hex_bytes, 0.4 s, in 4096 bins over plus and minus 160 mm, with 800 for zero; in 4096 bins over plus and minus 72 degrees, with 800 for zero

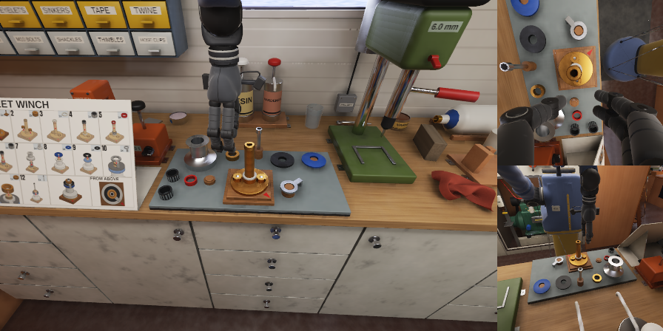R -50 303 480, 0 100 -2, -20 -2 -98, 47, tips 0 -35 176, 15 34 178, -15 34 179. Camera 499, 0 63 77, 100 0 0

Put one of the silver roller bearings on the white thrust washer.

3E397F9B78067F48A9B17800800800800800800800800800
